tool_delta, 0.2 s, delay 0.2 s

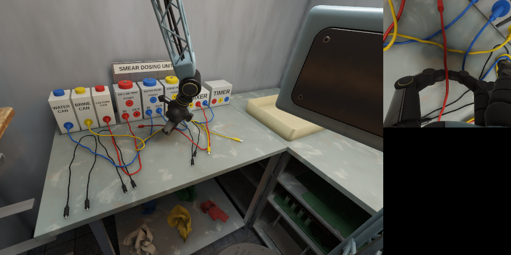R -63 489 689, -26 94 24, 45 -10 89, 0, tips 0 -13 158, 30 116 164, 0 9 160, -30 114 166. Camera 1332, 4 56 83, 100 -7 0

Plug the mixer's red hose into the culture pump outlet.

R459481468503500492500t500506497i500487508m500489494r500491506
